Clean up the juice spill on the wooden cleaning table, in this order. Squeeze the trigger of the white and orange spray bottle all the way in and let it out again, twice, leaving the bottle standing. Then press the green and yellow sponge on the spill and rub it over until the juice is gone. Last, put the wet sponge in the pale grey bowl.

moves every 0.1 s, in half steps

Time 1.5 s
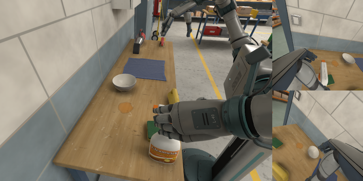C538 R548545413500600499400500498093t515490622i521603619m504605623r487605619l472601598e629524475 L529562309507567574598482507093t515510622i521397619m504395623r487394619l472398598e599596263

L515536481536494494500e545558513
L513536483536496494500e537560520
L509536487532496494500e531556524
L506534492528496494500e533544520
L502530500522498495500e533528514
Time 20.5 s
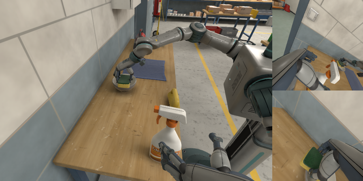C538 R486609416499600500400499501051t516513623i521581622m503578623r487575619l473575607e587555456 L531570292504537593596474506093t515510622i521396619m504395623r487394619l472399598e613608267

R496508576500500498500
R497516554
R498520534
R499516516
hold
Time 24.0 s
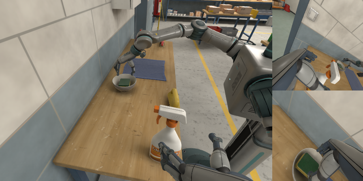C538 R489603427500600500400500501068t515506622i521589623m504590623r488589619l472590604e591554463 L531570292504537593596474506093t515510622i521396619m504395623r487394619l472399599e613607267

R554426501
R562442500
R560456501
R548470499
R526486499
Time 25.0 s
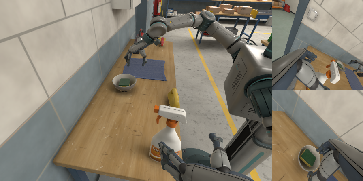C538 R503590427500600500400500501068t515506622i521589623m504590623r488589619l472590604e603543472 L531570292504537593596474506093t515510622i521396619m504395623r487394619l472399599e613607267

hold
hold
hold
hold
hold
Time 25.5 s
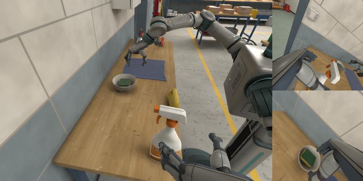C538 R503590427500600500400500501068t515506622i521589623m504590623r488589619l472590604e603543472 L531570292504537593596474506093t515510622i521396619m504395623r487394619l472399598e613607267

hold
hold
hold
hold
hold
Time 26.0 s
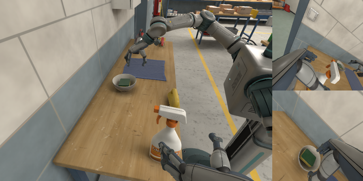C538 R503590427500600500400500501068t515506622i521589623m504590623r488589619l472590604e603543472 L531570292504537593596474506093t515510622i521396619m504395623r487394619l472399598e613607267

done
